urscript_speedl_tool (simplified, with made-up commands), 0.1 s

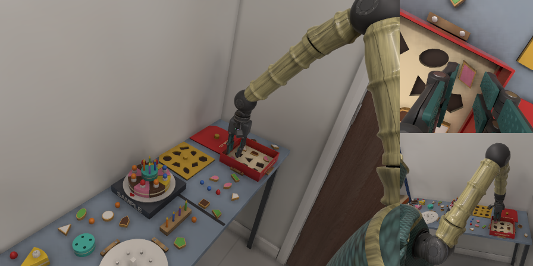R 215 653 922, -1 100 0, -89 -1 46, 30. Base. Camera 714, 5 53 84, 100 -10 0

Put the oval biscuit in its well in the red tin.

speedl(in_tool([0.051, -0.005, -0.168, -0.02, 0.01, -0.04]), a=5)
rq_move(186)
set_base([0.000, 0.000, 0.00])
